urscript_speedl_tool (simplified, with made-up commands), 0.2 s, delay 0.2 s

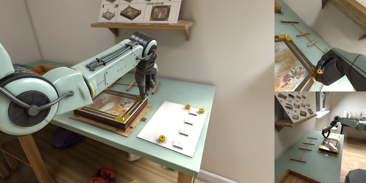R 17 340 634, 0 100 1, 20 -1 98, 15, tips 19 38 149, 31 72 151, 8 73 151, -13 49 79. Base. Camera 411, -2 46 89, 100 3 0

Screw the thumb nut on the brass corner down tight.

speedl(in_tool([0.000, 0.000, 0.000, 0.00, 0.00, 0.00]), a=5)
rq_move(255)
set_thumb([0.009, 0.070, -0.024])
set_index([-0.004, -0.033, -0.013])
set_middle([-0.005, -0.037, -0.013])
set_ring([0.000, 0.000, -0.020])
set_base([0.000, 0.000, 0.00])
